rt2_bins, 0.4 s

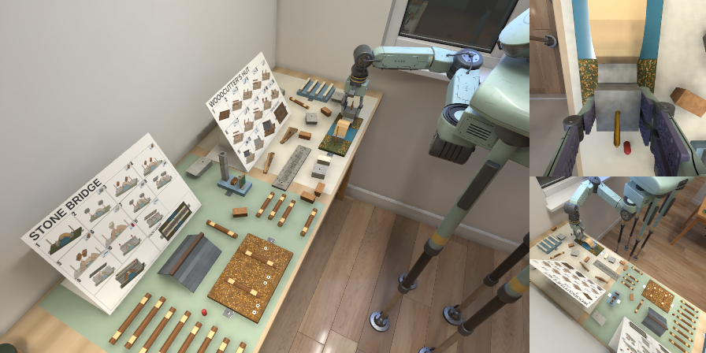R 656 -129 58, 0 0 -100, 96 28 0, 47. Base. Camera 102 983 887, 48 -50 -72, -72 -69 0

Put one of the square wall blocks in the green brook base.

0 128 128 111 128 128 128 116 128 128 128
